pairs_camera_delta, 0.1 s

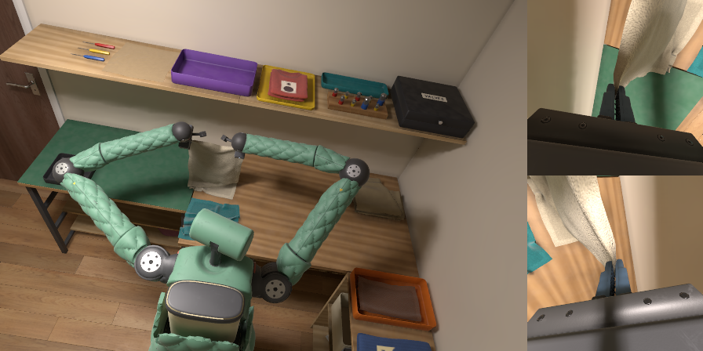R -111 -129 1726, -6 8 100, 16 -98 9, 4. L -368 -174 1715, -5 8 100, -16 98 -9, 4. Base. Camera 1547, 15 -67 -73

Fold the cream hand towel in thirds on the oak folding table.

R: position x=+5 y=-8 z=-34 rotation rx=+4.5 ry=+1.2 rz=+0.2 grip=-3 | L: position x=+5 y=-8 z=-34 rotation rx=+4.5 ry=+0.6 rz=+0.4 grip=-1
